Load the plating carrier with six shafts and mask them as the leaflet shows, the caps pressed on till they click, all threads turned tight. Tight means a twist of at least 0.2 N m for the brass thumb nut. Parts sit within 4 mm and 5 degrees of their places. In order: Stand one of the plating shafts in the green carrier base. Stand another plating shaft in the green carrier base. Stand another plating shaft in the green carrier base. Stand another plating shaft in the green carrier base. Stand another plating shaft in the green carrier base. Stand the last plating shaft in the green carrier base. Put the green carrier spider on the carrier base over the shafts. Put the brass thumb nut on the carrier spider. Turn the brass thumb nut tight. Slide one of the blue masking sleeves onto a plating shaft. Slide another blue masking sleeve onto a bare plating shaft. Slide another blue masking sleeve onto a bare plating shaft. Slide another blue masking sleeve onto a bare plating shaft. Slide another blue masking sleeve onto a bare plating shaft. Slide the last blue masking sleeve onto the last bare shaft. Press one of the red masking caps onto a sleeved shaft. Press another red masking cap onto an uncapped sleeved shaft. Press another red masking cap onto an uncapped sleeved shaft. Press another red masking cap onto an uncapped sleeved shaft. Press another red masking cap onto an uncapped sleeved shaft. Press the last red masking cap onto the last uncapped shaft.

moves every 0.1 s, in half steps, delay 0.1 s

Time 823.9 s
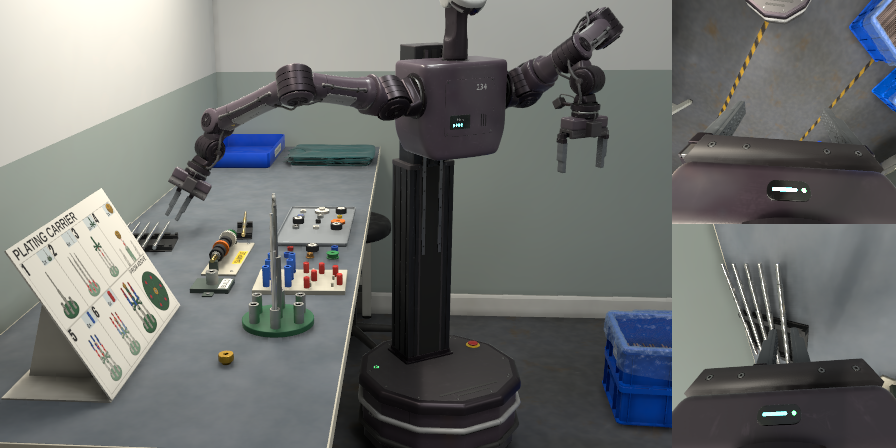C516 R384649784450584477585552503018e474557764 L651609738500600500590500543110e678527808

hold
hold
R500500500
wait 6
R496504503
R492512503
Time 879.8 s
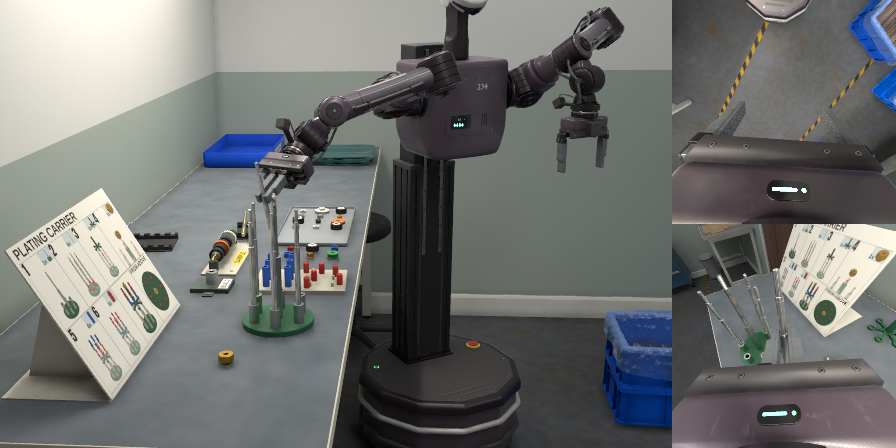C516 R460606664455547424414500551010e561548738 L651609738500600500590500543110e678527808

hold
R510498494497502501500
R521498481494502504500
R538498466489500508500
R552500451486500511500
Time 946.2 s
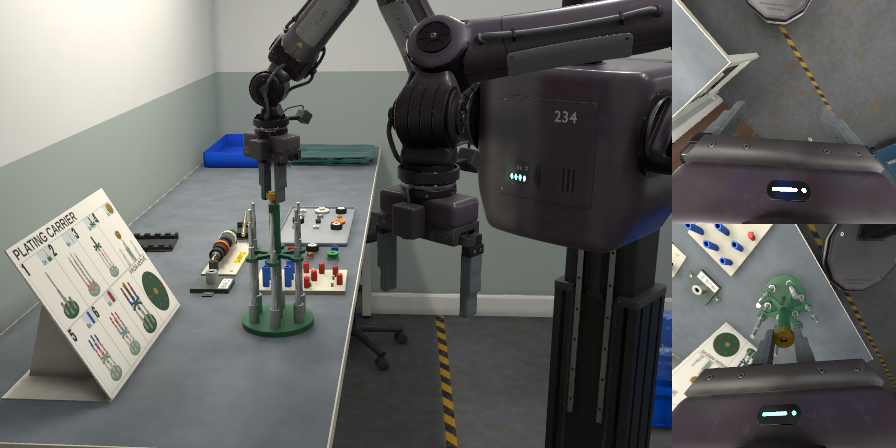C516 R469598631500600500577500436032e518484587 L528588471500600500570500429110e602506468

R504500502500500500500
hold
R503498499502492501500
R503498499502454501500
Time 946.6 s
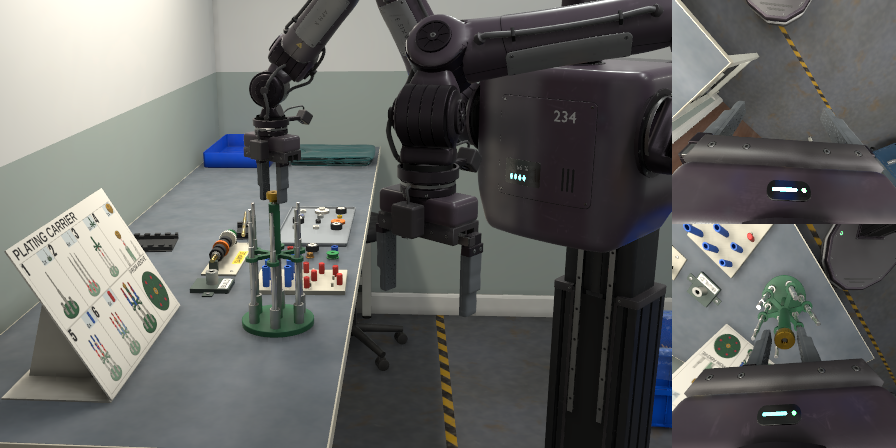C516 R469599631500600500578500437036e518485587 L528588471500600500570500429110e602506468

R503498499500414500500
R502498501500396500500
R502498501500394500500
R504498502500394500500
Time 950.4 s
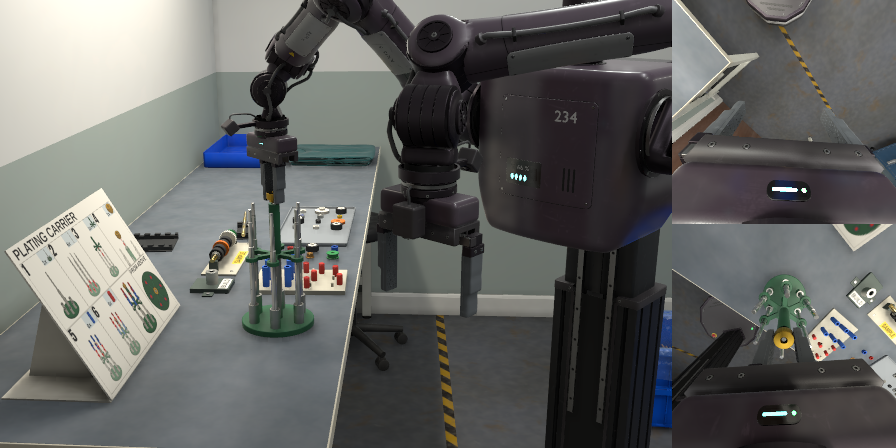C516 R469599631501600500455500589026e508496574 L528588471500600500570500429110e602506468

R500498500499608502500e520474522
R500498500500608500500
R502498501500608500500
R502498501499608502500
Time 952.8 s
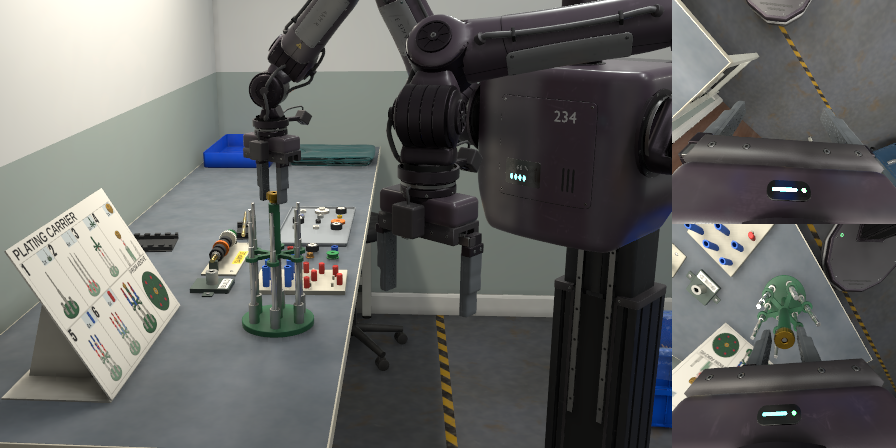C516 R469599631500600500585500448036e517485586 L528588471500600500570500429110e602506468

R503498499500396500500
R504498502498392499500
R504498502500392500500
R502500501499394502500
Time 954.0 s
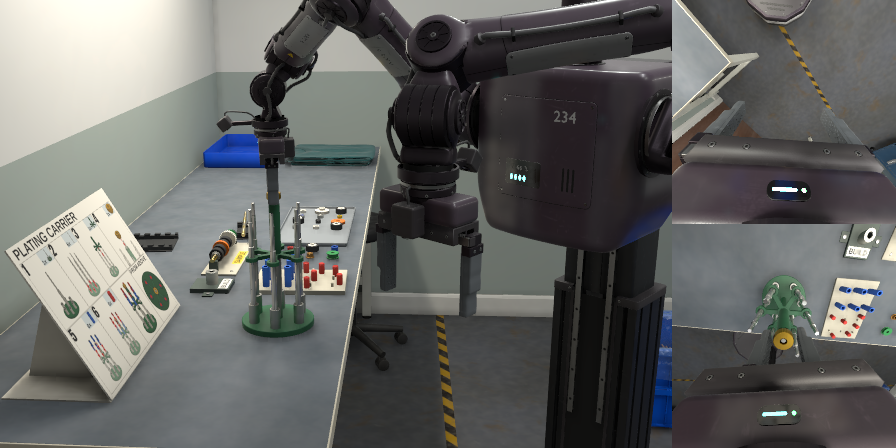C516 R469599631501600500468500595036e505500571 L528588471500600500570500429110e602506468

R504498500500394500500
R504498500500394500500e488522489
R502498501500392500500
R503498499498392499500
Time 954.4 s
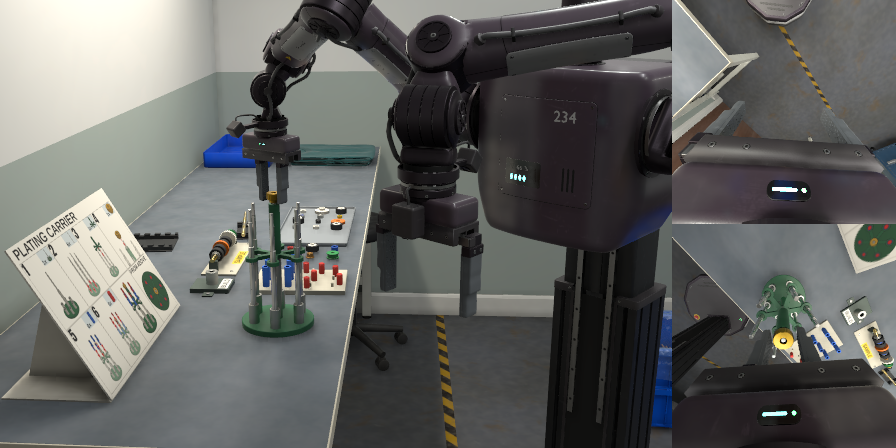C516 R469599631500600501409500542036e502505568 L528588471500600500570500429110e602506468

R504500500498392499500
R504500502499392502500e499502497
R504498500500394500500e504494500
R505496498500400500464e504498497
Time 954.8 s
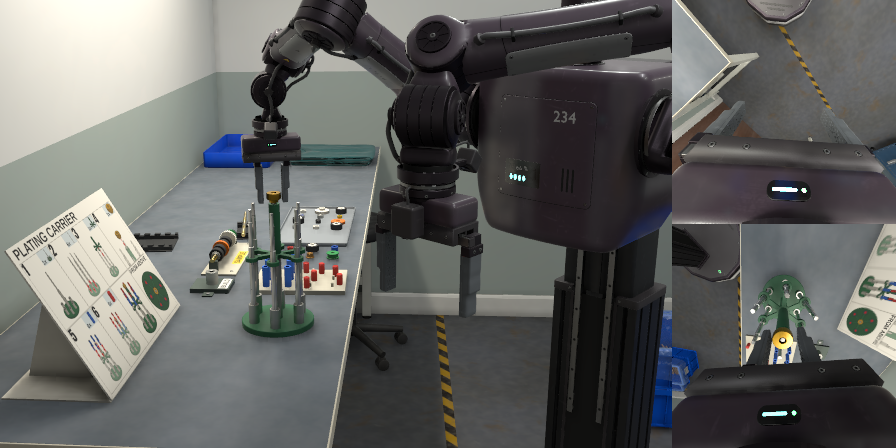C516 R469599631500600500407500462036e501507567 L527588471500600500570500429110e602506468

R503498499500438500500
hold
R502498501500498500500
hold
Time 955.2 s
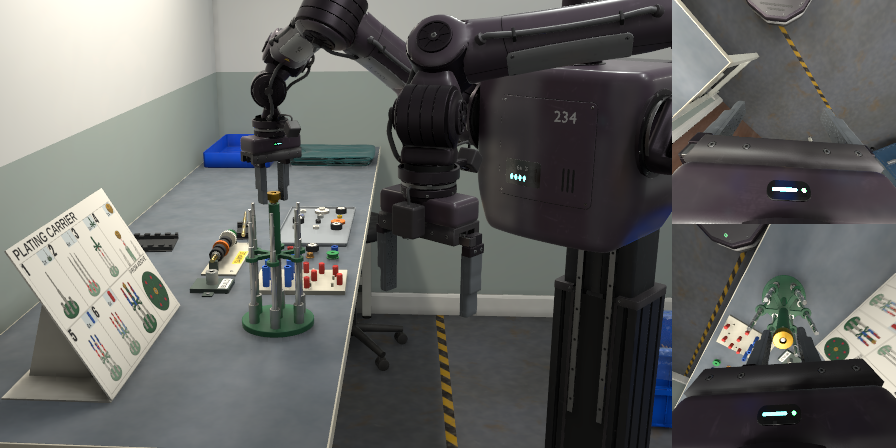C516 R469599631501600500421501439027e501508567 L528588471500600500570500429110e602506468

R503498499
hold
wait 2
R503498499500506500500
R503498499500544500500e509486505
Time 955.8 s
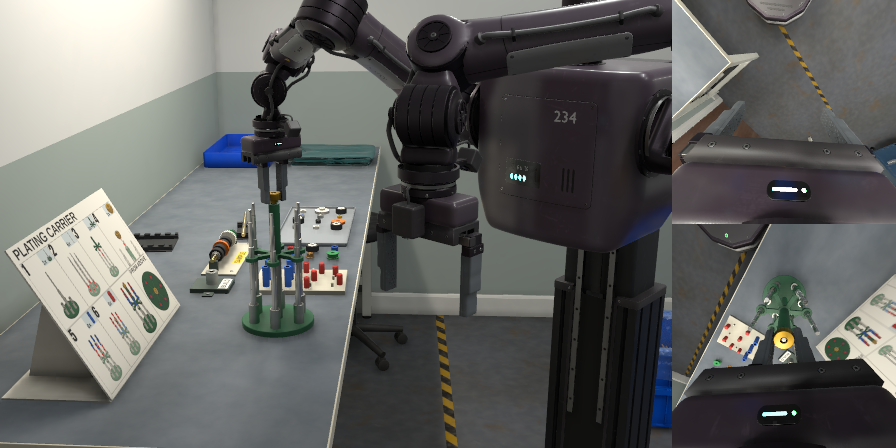C516 R469599631500600500421501439027e501508567 L528588471500600500570500429110e602506468

R503498499499586502500
R503498499499606502500
R503498499500608500500e514476512
R503498499500608500500
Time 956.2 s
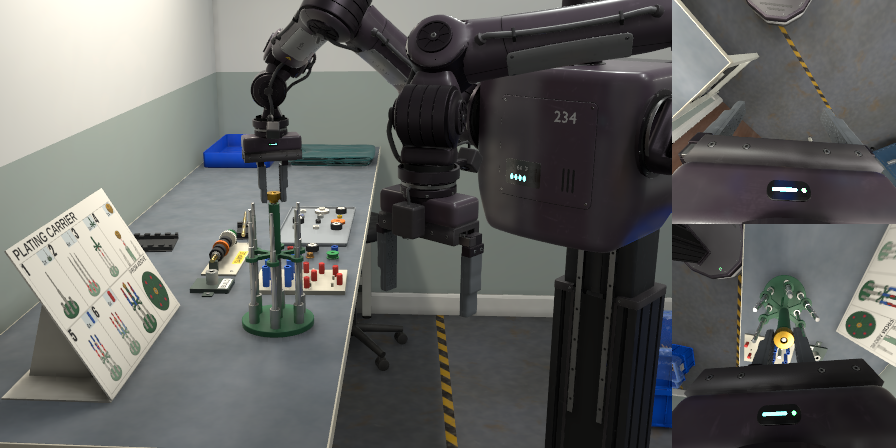C516 R469599631501600500400501498027e504502570 L528588471500600500570500429110e602506468

R500498500500608500500
R500498500500606500500e517476515
R500498500500606500500
R500498500500608500500
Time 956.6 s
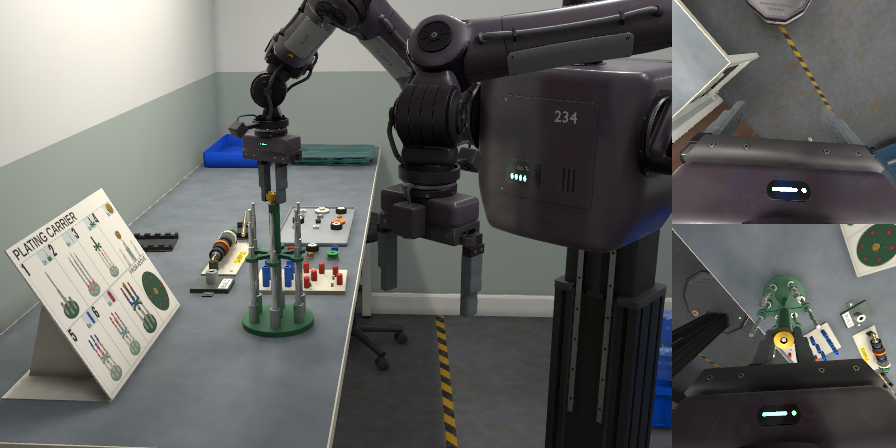C516 R469599631501600500430501571027e507497573 L528588471500600500570500429110e602506468

R500498500500608500500e518474518
R500498500500608500500
R500498500500608500500
R502498501500608500500e520476522
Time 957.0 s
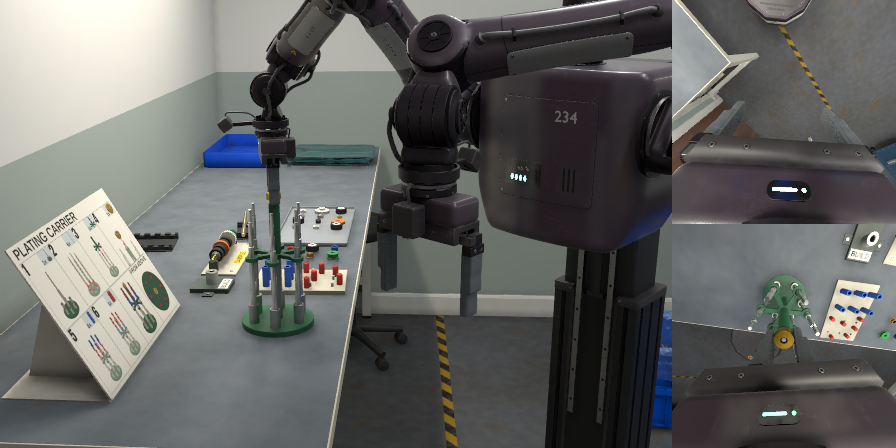C516 R469599631501600499505501600027e510492578 L528588471500600500570500429110e602506468

R502498501502606501500
R502498501502606501500
R502498501500608500500
R502498501500608500500e519480528
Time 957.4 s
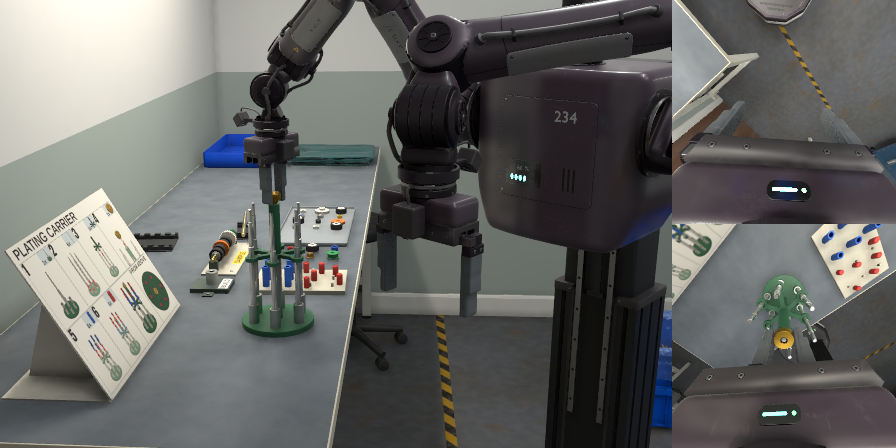C516 R469599631500600500576500565027e515488583 L528588471500600500570500429110e602506468

R502498501500608500500
R502498501500608500500
R502498501500608500500e506494510
R502498501500606500500e501498503
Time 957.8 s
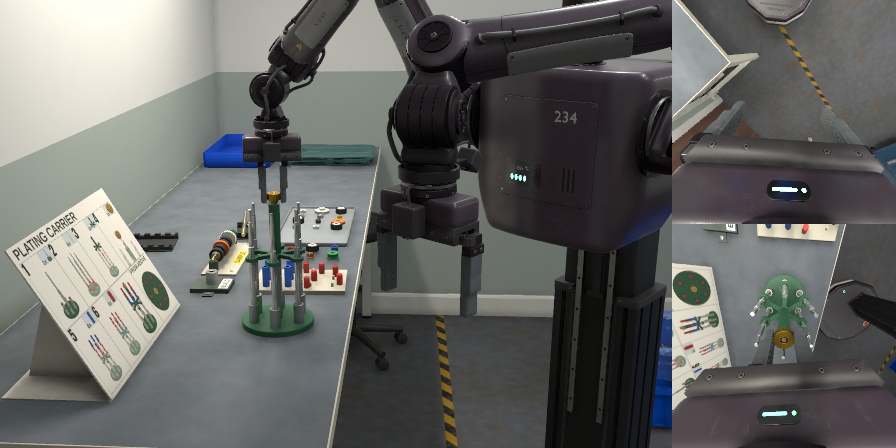C516 R469599631500600499599500489027e518485588 L528588471500600500570500429110e602506468

R502498501500600500510e498502495
R502498501500562500500
R502498501500522500500
hold
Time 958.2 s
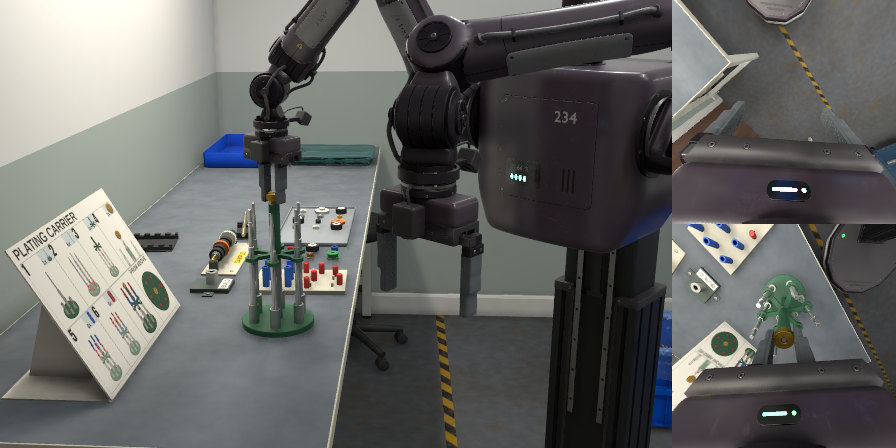C516 R469599631500600500577500436036e518485587 L528588471500600500570500429110e602506468

R504498500500492500500
R504498500500454500500
R504498500500414500500
R503498499502396501500
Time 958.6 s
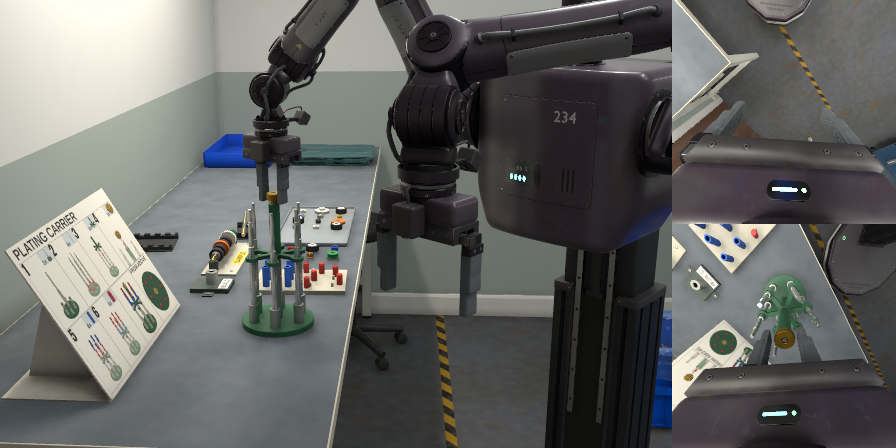C516 R469599631500600500590500456037e516486585 L528588471500600500570500429110e602506468

R503500499500392500500
R504500500500392500500
R504498502500392500500e481518479
R502496501500394500500
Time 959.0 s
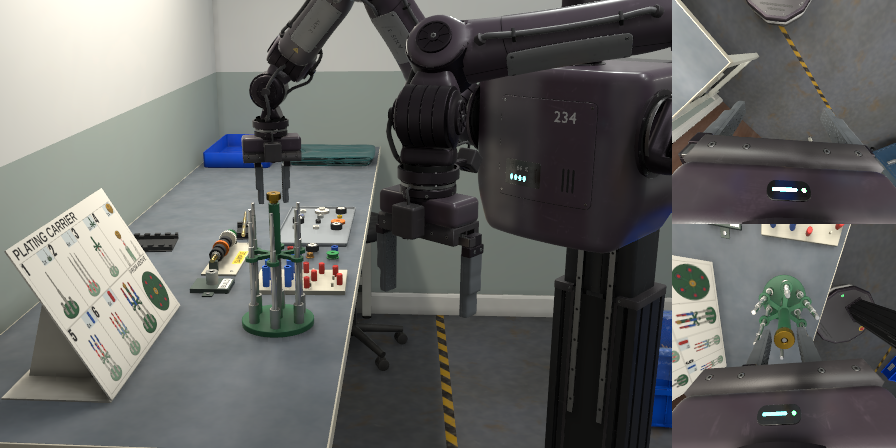C516 R469599631500600500594500535037e512491579 L527588471500600500570500429110e602506468

R503498499499394502500
R504498500499392502500
R503498499500392500500
R502498501500394500500e484522483
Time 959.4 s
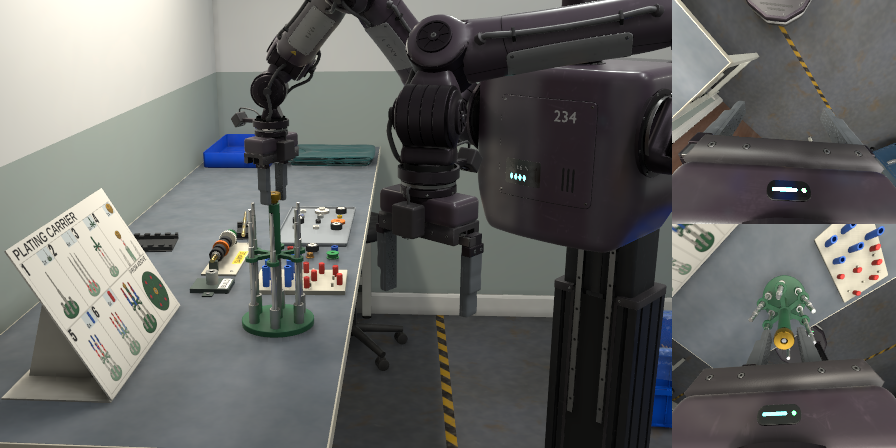C516 R469599631500600500538500592037e508496574 L528588471500600500570500429110e602506468

R502500501500394500500
R504498502500394500500
R504498500500392500500e486522484
R503498499500392500500
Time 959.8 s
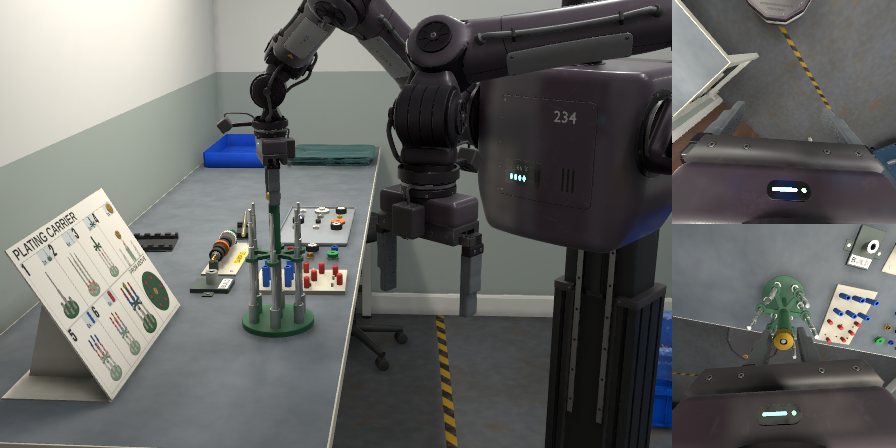C516 R469599631500600500459500591037e504501571 L528588471500600500570500429110e602506468

R503498499500392500500
R503498499500394500500
R504498500500394500500e488522489
R504498500500392500500
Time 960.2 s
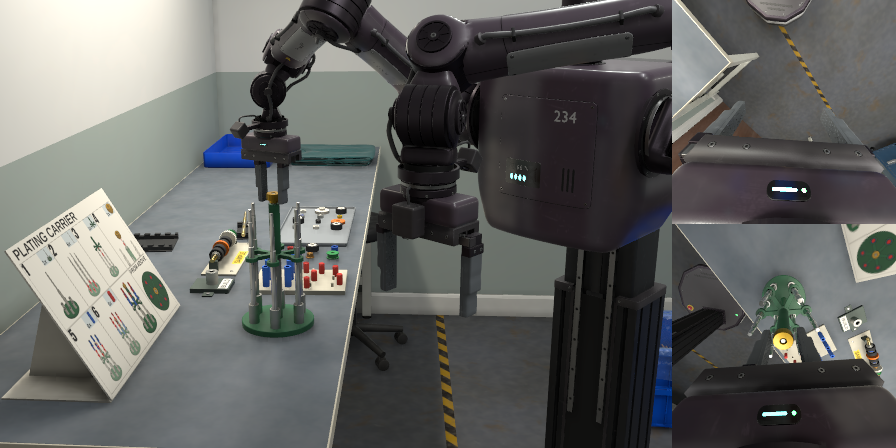C516 R469599631500600501405500533037e501506567 L528588471500600500570500429110e602506468

R504498502500392500500e500502500
R503500499500394500500
R504498500498400499463e496510495
R504498500500438500500
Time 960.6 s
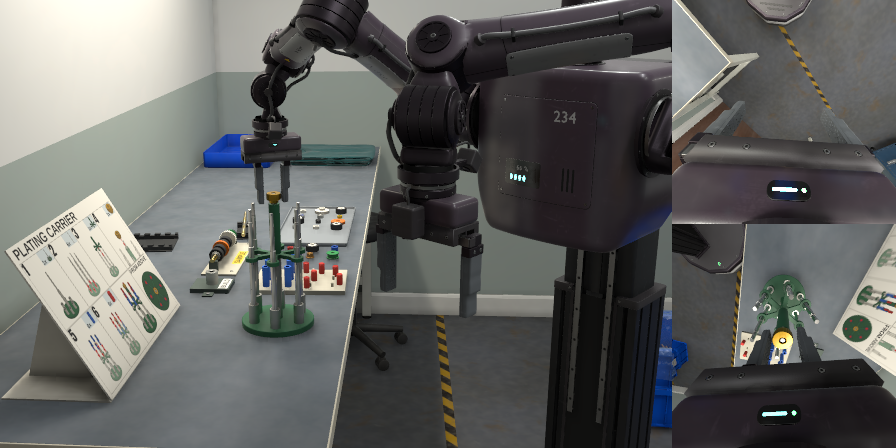C516 R469599631500600501411500454037e500508567 L528588471500600500570500429110e602506468

R503498499500478500500
hold
hold
hold
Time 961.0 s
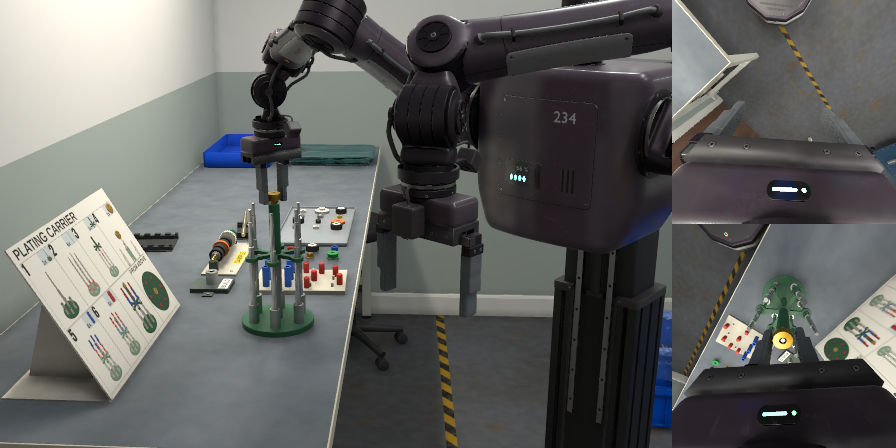C516 R469599631500600501421501438026e500509566 L528588471500600500570500429110e602506468

hold
hold
hold
R502498501499546502500
R502498501499592502500
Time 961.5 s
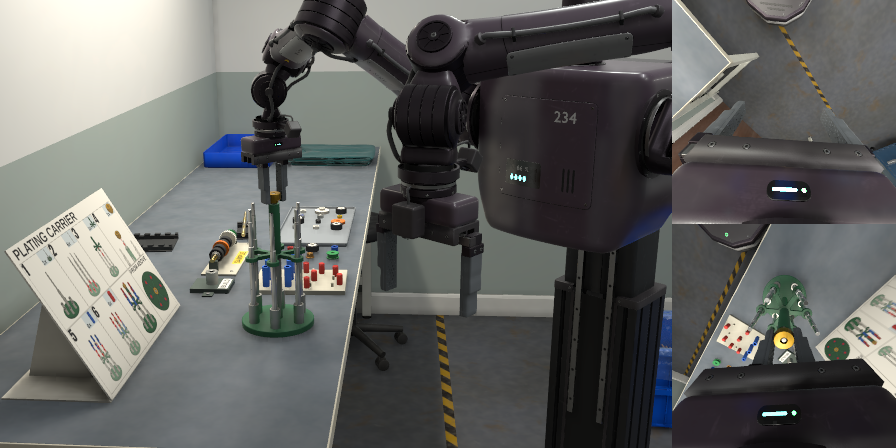C516 R469599631500600500414500450026e501508567 L528588471500600500570500429110e602506468

R502498501500606500500e512474511
R500498500500606500500
R500498500499608502500
R500498500499608502500e516476513
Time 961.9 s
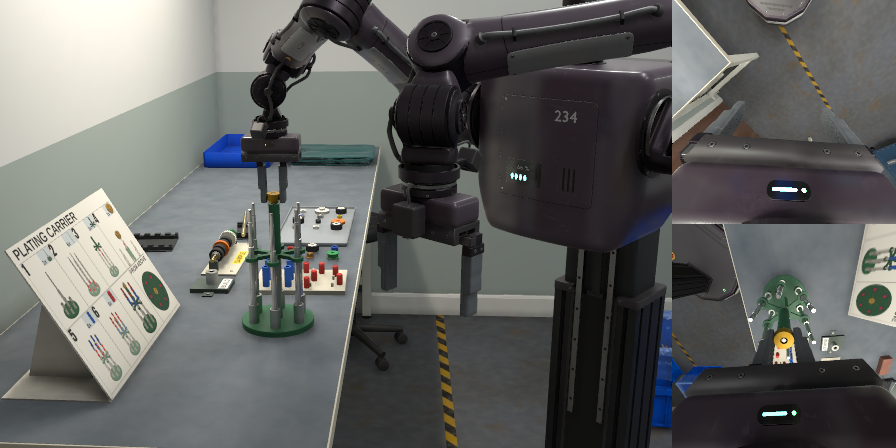C516 R469599631501600500404501528026e503503570 L528588471500600500570500429110e602506468

R500498500500608500500
R500498500500608500500e517474515
R502498501500608500500
R502498501500606500500
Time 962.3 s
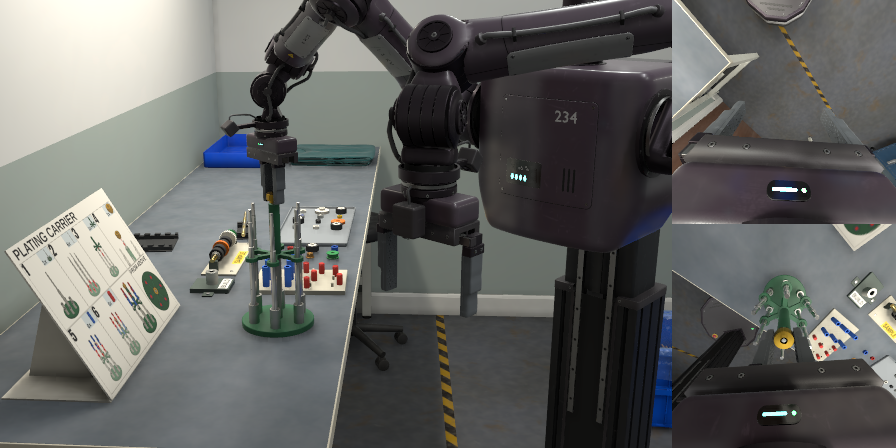C516 R469599631501600500455501589026e507497573 L528588471500600500570500429110e602506468

R502498501500606500500e518476518
R502500501500608500500
R502500501500608500500
R502500501500608500500e520478522
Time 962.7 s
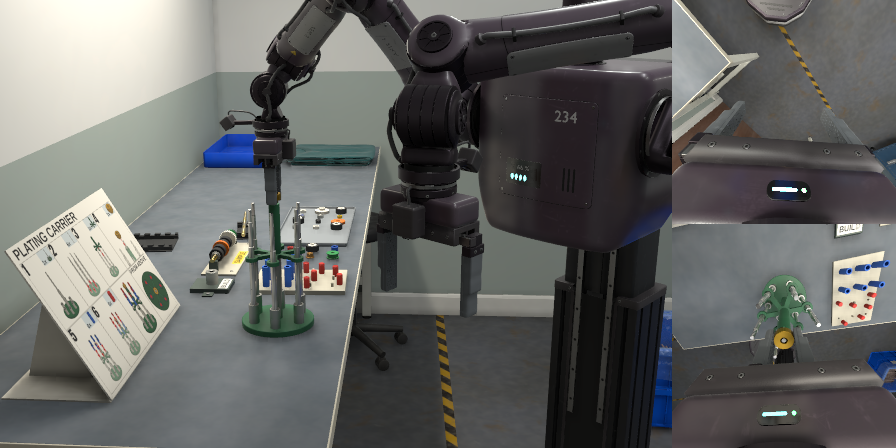C516 R469599631500600499534501594026e510493577 L528588471500600500570500429110e602506468

R502500501500608500500
R502500501500608500500
R502500501500608500500
R502500501500608500500e518480525
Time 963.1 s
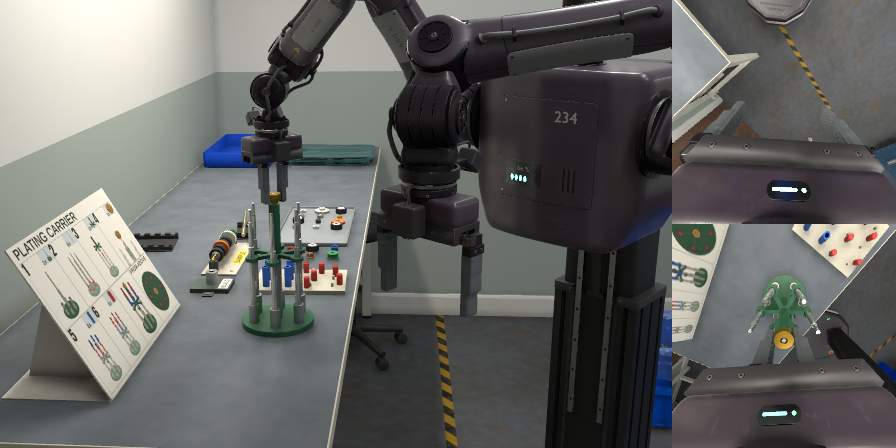C516 R469599631500600499592501539026e514488582 L528588471500600500570500429110e602506468

R502500501500606500500
R502500501500606500500
R502500501500608500500e508494511
R502500501500600500510
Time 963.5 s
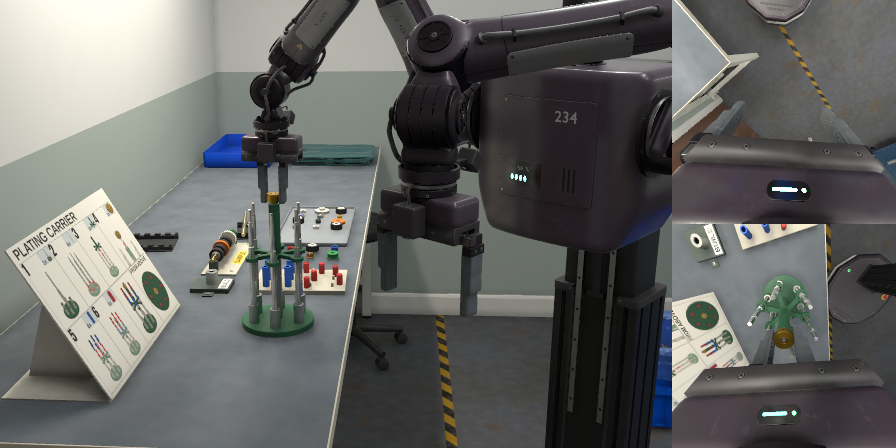C516 R469599631499600500591501459026e518485587 L528588471500600500570500429110e602506468

R503500499500562500500
R503498499500522500500
hold
hold
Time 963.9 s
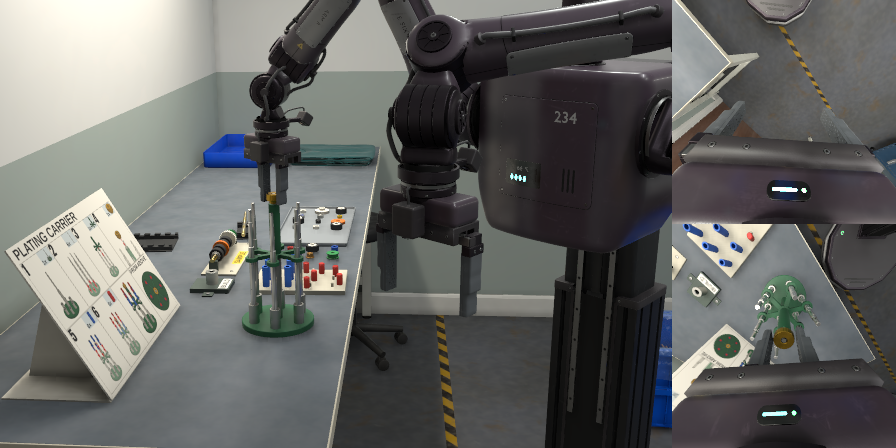C516 R469599631500600500576500435036e519484589 L527588471500600500570500429110e602506468

R503498499
R504498502500492500500
R504498502500454500500
R502498501500414500500
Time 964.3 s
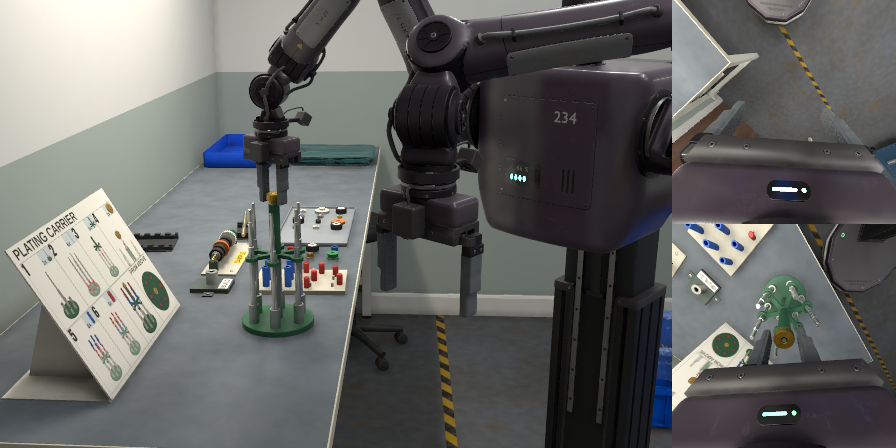C516 R469599631500600500585500448036e518485587 L528588471500600500570500429110e602506468

R503498499500396500500
R503498499500394500500
R503498499500394500500
R504498502499392502500
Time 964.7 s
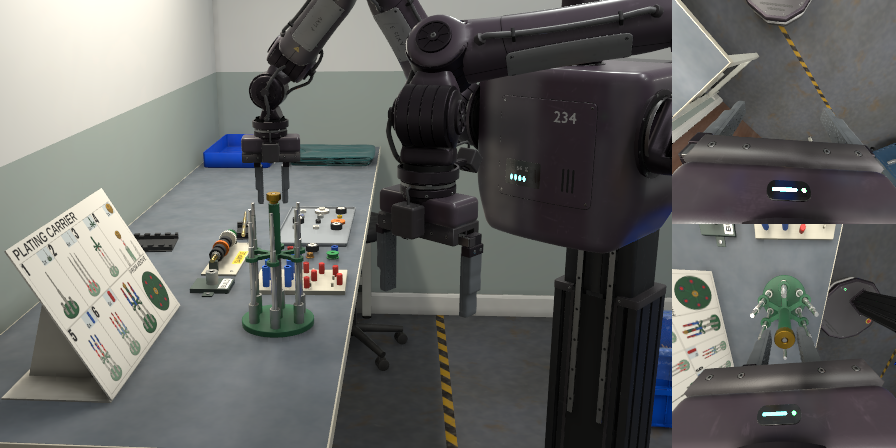C516 R469599631500600500597500525036e514489581 L528588471500600500570500429110e602506468

R504498502499392502500
R502498501500394500500e481520481
R503498499500392500500
R503500499500392500500
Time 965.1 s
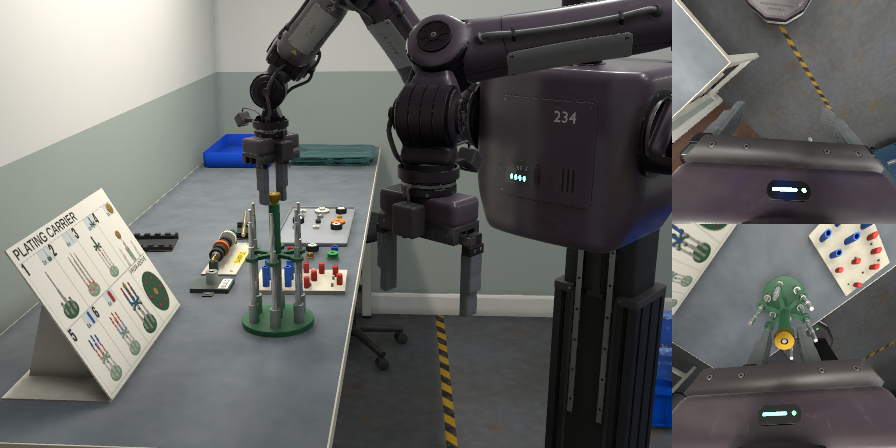C516 R469599631500600500548500588036e509494576 L528588471500600500570500429110e602506468

R503500499500394500500
R504498500500394500500e486520484
R504498500500392500500
R504498502500392500500
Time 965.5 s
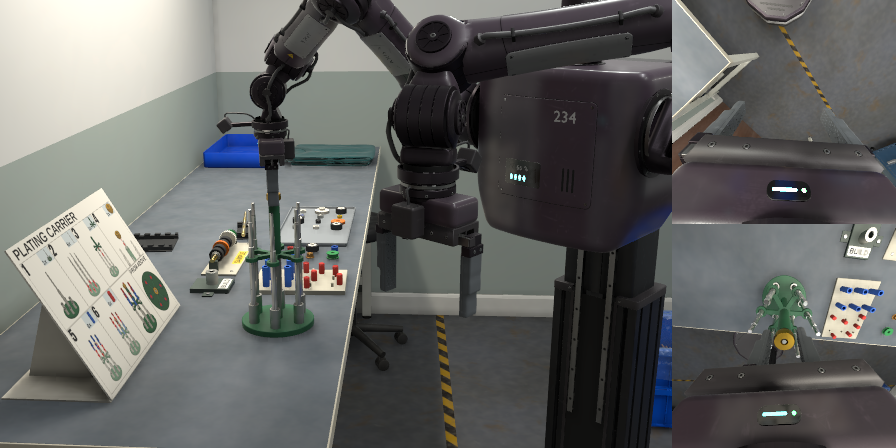C516 R469599631500600500468500595036e506499572 L528588471500600500570500429110e602506468

R502498501500392500500
R503498499500394500500e487522486
R503498499500394500500
R504498500500394500500
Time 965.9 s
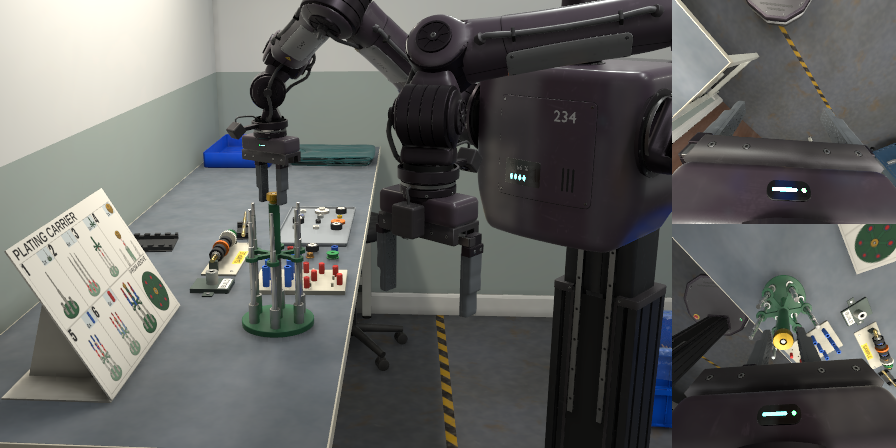C516 R469599631500600501409500542036e502504568 L527588471500600500570500429110e602506468

R504498500498392499500
R503498499498392499500e492514494
R502498501500394500500e504496502
R504498500500400500464
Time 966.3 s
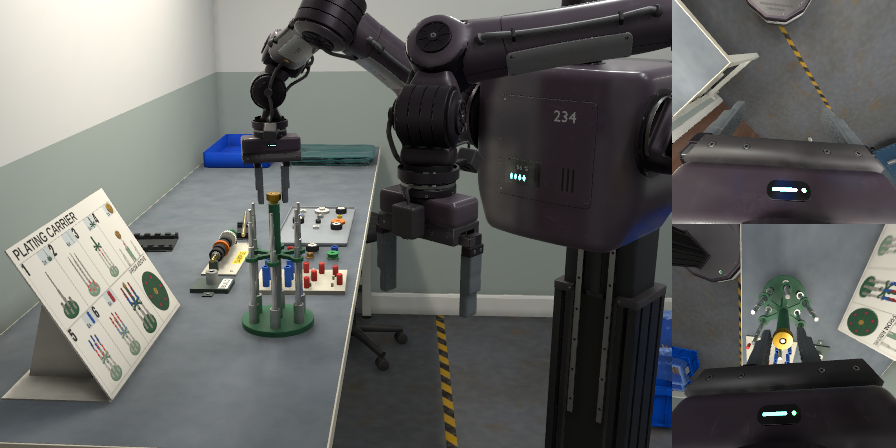C516 R469599631500600501407501463036e501507567 L527588471500600500570500429110e602506468

R504498500500438500500
R503500499500478500500
R503500499
hold
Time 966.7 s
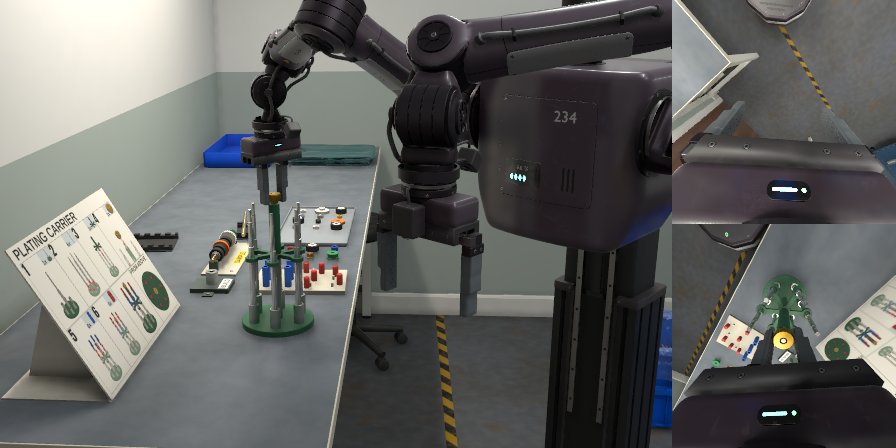C516 R469599631501600501421501438027e500509566 L528588471500600500570500429110e602506468

hold
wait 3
R501498498499546502500e508484506
R501498498499592502500
R501498498499608502500
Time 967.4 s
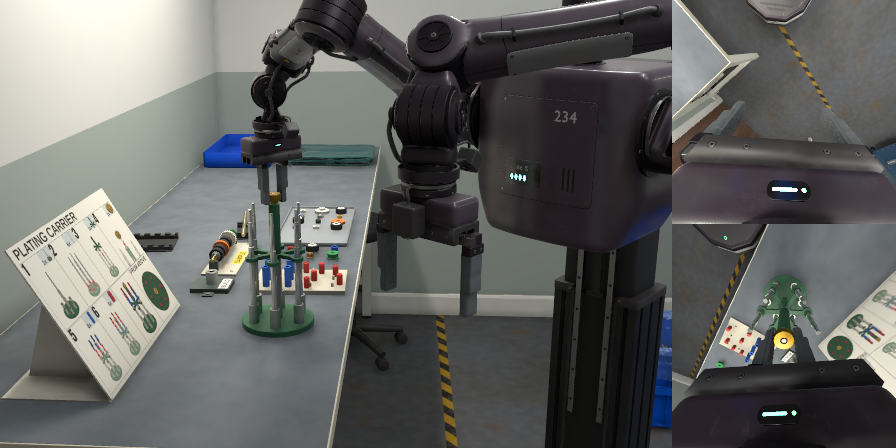C516 R469599631501600501409501458027e501506568 L528588471500600500570500429110e602506468

R501498498499608502500e516474513
R501498498499608502500
R501498498499610502500
R500498500502610501500e517474515
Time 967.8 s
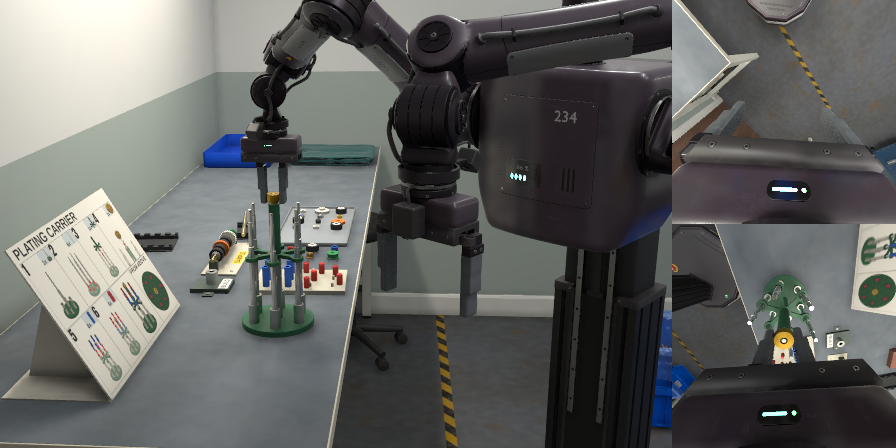C516 R469599631501600500407501537027e504501571 L528588471500600500570500429110e602506468

R500498500502608501500
R500498500501608503500
R500498500501610503500
R500498500499610502500e520474522
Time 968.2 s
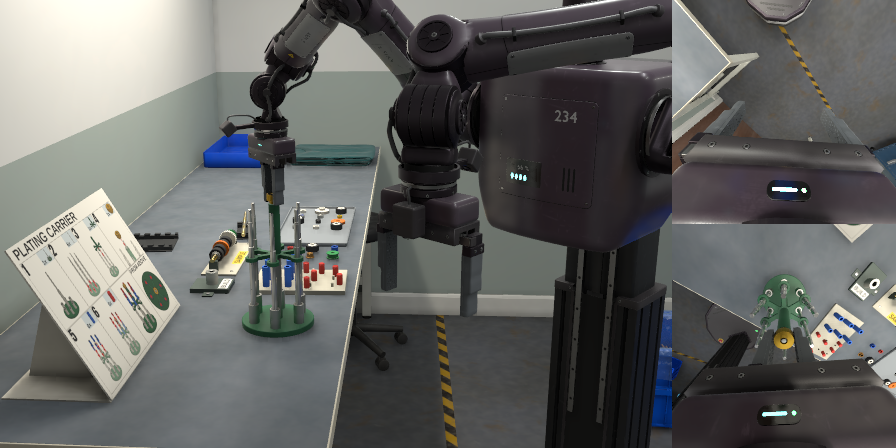C516 R469599631501600500464500593027e508496575 L528588471500600500570500429110e602506468

R500498500499608502500
R500498500502608501500
R500498500502610501500e520476522
R500498500502610501500
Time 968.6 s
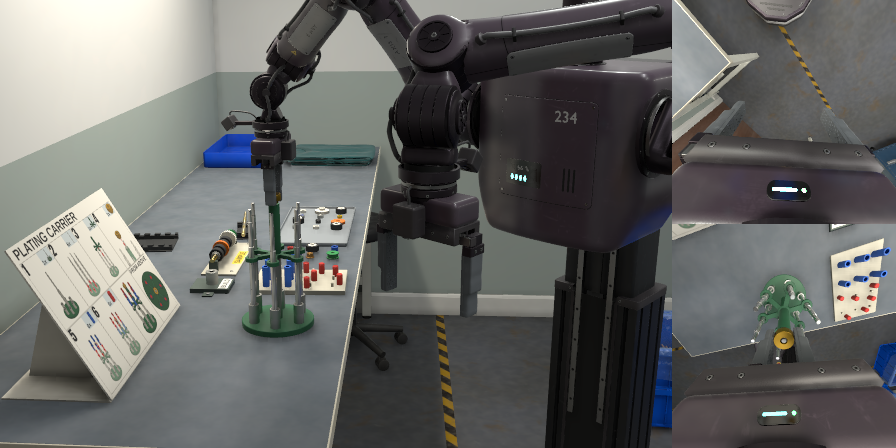C516 R469599631501600500543500590027e512490580 L528588471500600500570500429110e602506468

R500498500499610502500
R502498501499610502500
R502498501502608501500
R502498501502608501500e521482529
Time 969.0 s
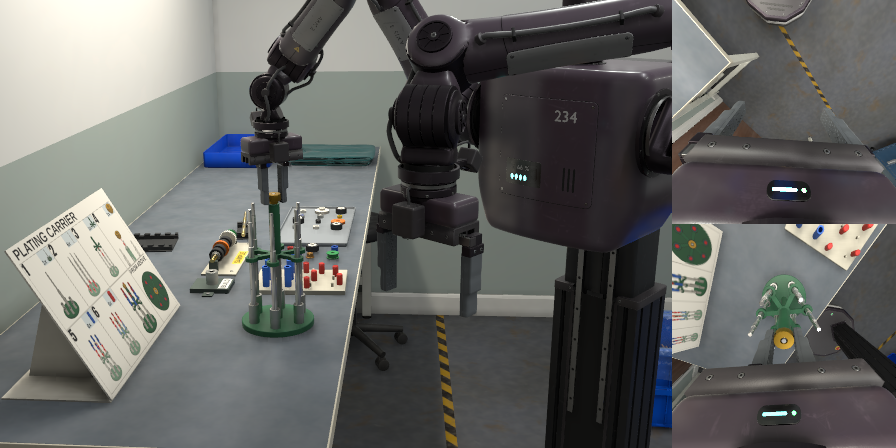C516 R469600631500600499596500530027e516486585 L528588471500600500570500429110e602506468

R503498499500608500500
R503498499499608502500e507496508
R503498499499600502510e498502495
R503498499500564500500
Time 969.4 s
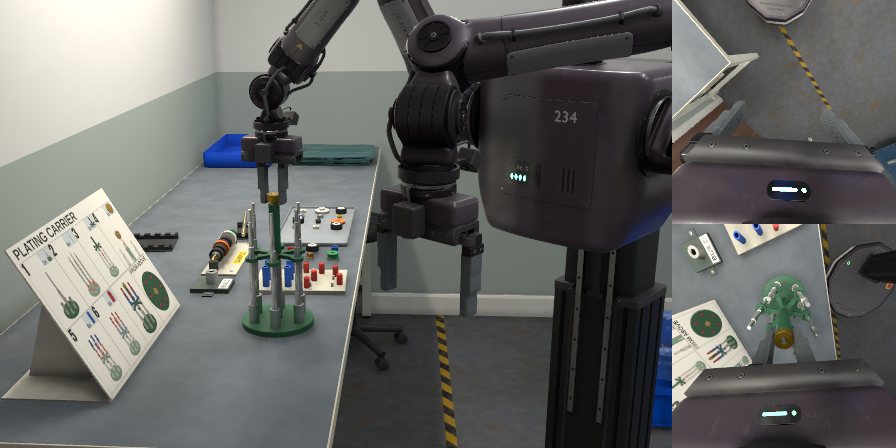C516 R469600631500600500587500451027e518485588 L528588471500600500570500429110e602506468

hold
hold
R502498501500492500500
R502498501500458500500
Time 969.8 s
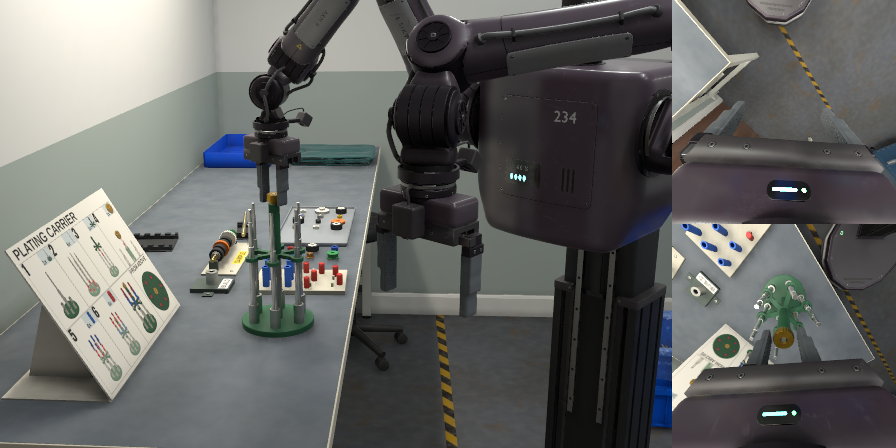C516 R469600631500600500577500436037e518484588 L528588471500600500570500429110e602506468

R504498502500420500500
R504498500501402503500
R503498499499400502500
R503498499500400500500
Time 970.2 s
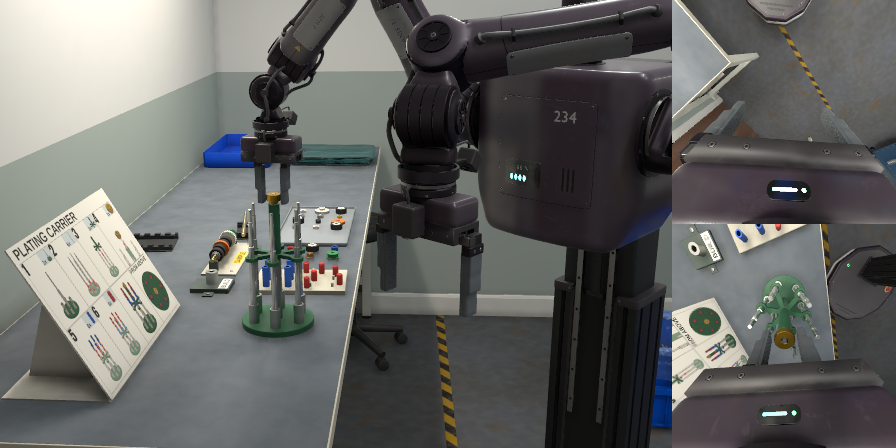C516 R469599631499600500600501491037e515488582 L527588471500600500570500429110e602506468

R504500502500400500500
R504500502500400500500
R504498502500400500500e485518481
R503498499500400500500
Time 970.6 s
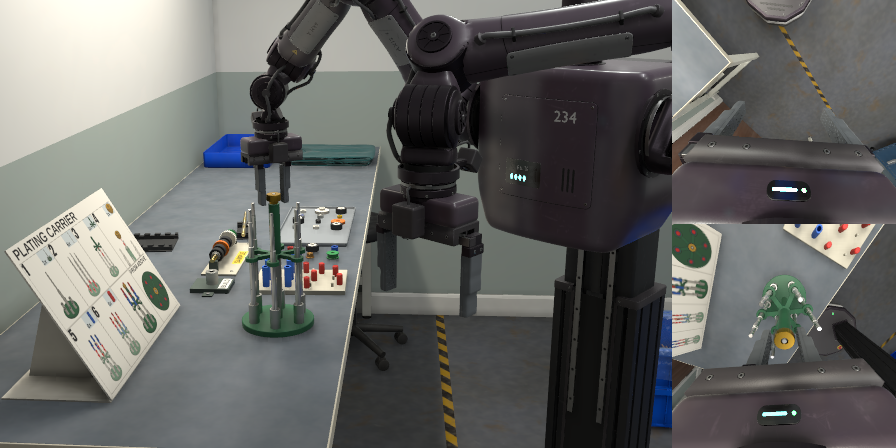C516 R469600631500600500578500562037e510492578 L528588471500600500570500429110e602506468

R503498499499400502500
R503498499499400502500
R504498502500402500500e486520484
R504498502500400500500
